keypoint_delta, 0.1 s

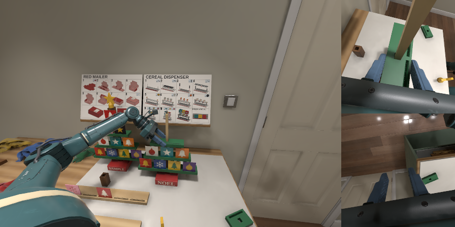R 427 324 10, -1 98 18, -100 -1 1, 42. L -33 329 495, 74 67 -7, -10 1 -99, 49. Base. Head 31 20. Camera 582, 0 34 94, 100 0 0

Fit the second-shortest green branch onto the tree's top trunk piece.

R500500500 L500500500499500489501500511 B500500500 E499500
